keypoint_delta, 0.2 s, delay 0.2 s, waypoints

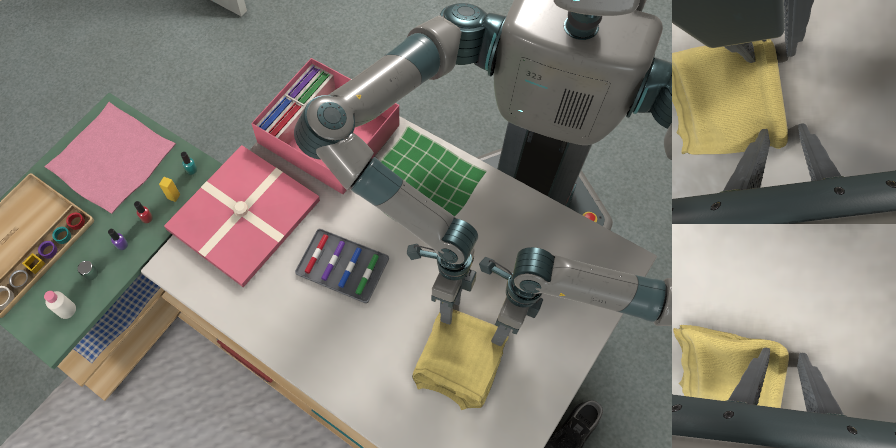R 133 1507 548, 1 98 -18, 43 16 89, 42. L 241 1508 496, -12 99 -12, 43 16 89, 44. Base. Camera 1527, -7 89 45, 100 8 0

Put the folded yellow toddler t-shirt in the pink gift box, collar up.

R500502501502500503498500493 L500502497497498496503502508 B499501500
